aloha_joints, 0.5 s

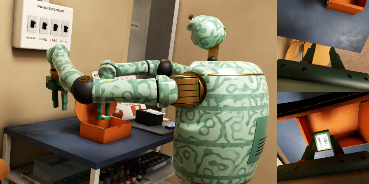R joints 105 -6 -102 60 -108 100 -148, 527 62 988, 0 0 -100, 2 -100 0, 41. L joints 87 37 -58 71 130 -133 -11, 588 272 1042, 0 -16 -99, -100 1 -1, 40. Torso joints 315. Base. Camera -374 1201 1317, 53 -83 -14, -83 -55 12
[1.516, 0.647, -1.020, 1.233, 2.267, -2.320, -0.195, 0.36, 1.837, -0.099, -1.779, 1.046, -1.884, 1.741, -2.582, 0.37, 0.315, 0.000, 0.000, 0.000]

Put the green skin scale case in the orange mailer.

[1.516, 0.647, -1.019, 1.231, 2.267, -2.320, -0.197, 0.36, 1.758, -0.106, -1.803, 1.033, -1.907, 1.670, -2.549, 0.30, 0.314, 0.000, 0.000, 0.000]
